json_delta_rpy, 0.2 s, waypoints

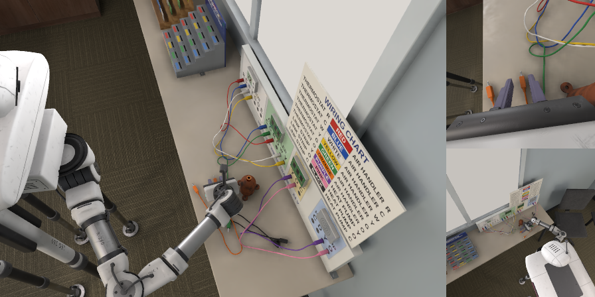R 643 36 814, -13 69 -71, 98 17 0, 32. Base. Camera 609 -462 1850, 6 52 -85, 99 -12 0

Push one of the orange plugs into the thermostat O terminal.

{"arm": {"position": {"x": 1.1, "y": 0.9, "z": -5.0}, "rotation": {"roll": -0.1, "pitch": 0.0, "yaw": 0.0}}, "base": {"forward": 0.2, "left": 0.1, "turn_left": 0.0}}
